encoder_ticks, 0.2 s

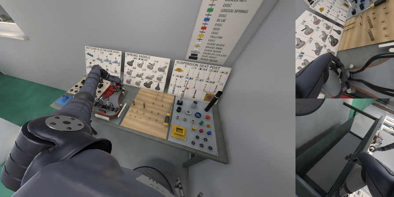R joints -50 12 -5 99 125 -31 135, 229 -163 702, 95 -2 -30, -5 97 -22, 96, tips 15 -12 123, 21 106 124, 4 106 125, -13 107 122, -28 104 102. L joints 37 48 5 38 69 -84 -84, 520 591 860, 0 0 -100, -73 69 0, 0, tips 17 -35 106, 19 -56 108, 7 -45 63, -10 -42 56, -22 -42 51. Torso joints 741. Head 32 49. Camera 117 42 1450, 56 35 -75, 52 -85 0
1481,2182,1991,3177,3473,1691,3578,96,15,-12,123,21,106,124,4,106,125,-13,107,122,-28,104,102,2471,2593,2109,2478,2834,1090,1089,0,17,-35,106,19,-56,108,7,-45,63,-10,-42,56,-22,-42,51,741,2407,2602

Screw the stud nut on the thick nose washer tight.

1481,2182,1991,3177,3473,1691,3579,96,15,-12,123,21,106,124,4,106,125,-13,107,122,-28,104,102,2468,2593,2109,2483,2833,1092,1093,0,19,-43,102,20,-50,105,7,-45,63,-10,-42,57,-21,-42,51,741,2407,2602
